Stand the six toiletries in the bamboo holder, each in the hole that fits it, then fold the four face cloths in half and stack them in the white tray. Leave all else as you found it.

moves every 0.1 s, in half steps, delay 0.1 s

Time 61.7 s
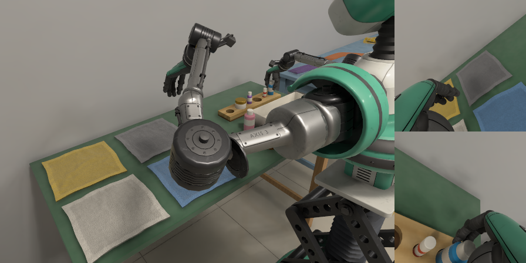C532 R589655609500600501455499589024t515525624i523566625m507564625r490543556l478542551e642598514 L486589444500600500562500422096t515512623i521394624m504394625r487393622l472396602e495570344

Rt500499500i500501500m500501500
Rt500498500i499501500
Rt500498500i499502500m500502500
Rt500498500i500502500m500502500
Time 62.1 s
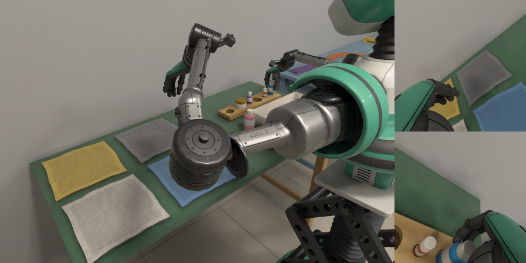C532 R589655609500600501455499589028t515523624i524567625m506566625r490543556l478542551e642598514 L486589444500600500562500422096t515512623i521394624m504394625r487393622l472396602e495570344

Rt500495500i500506500m500508500r500499501l500499501
Rt500490500i500511500m500513500r500499502
Rt500488500i500514500m500515500r500498506l500498505
Rr500499504
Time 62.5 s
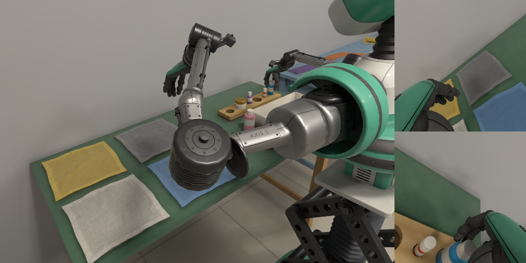C532 R589655609500600501455499589044t515517624i523576625m506576625r490542557l478541552e642598514 L486589444500600500562500422096t515512623i521394624m504394625r487393622l472396602e495570344

Rt500496500r500497504
Rr500498503l501499503
Rr500499503l501499503
Rr500500502
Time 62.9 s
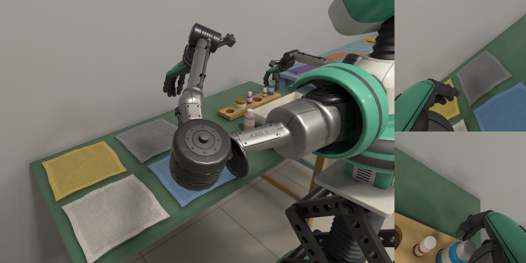C532 R590655609500600501455499589058t515510624i524583625m507583625r490539563l478539557e642598514 L486589444500600500562500422096t515512623i521394624m504394625r487393622l472396602e495570344

Rr500500502
Rr500501501l500500501
Rr500501501
Rr500501501
hold
R500498500t500497500i500502500m500503500
R500486500t500492500i500508500m500508500
R500472500
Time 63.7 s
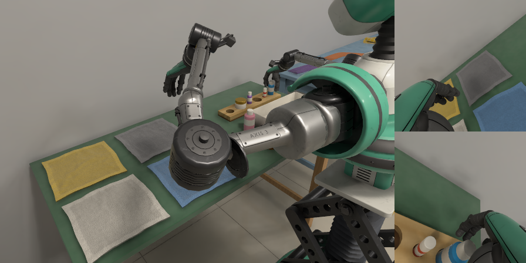C532 R590655609500600501455499589059t515510624i524584625m507584625r490540566l479539559e642598514 L486589444500600500562500422096t515512623i521394624m504394625r487393622l472396602e495570344

R500452500
R501438498e519478508
R499422497e520472510
R497414491
